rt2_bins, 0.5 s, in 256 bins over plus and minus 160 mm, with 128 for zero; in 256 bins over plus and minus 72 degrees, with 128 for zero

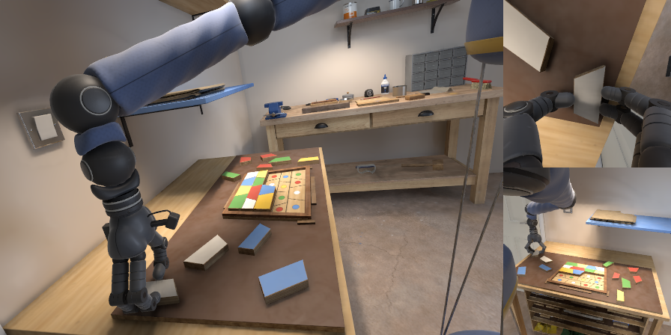R 921 -16 30, 0 0 -100, 13 99 0, 39, tips 0 -31 159, 15 31 160, -15 31 160. Base. Camera 718 419 388, -6 -94 -32, -98 11 -16

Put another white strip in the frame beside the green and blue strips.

0 128 128 139 128 128 128 214 128 129 128 128 127 128 128 127 128 128 128 128
